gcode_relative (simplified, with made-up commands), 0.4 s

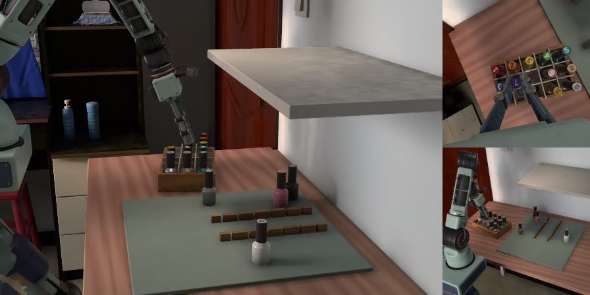R 511 186 106, 33 -6 -94, -19 -98 0, 20. Base. Camera 290 -1277 536, 20 93 -30, 98 -21 0

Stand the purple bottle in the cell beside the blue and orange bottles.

G91 G1 X0.1 Y0.2 Z-6.6 A0.0 B0.0 C0.0 S34.9
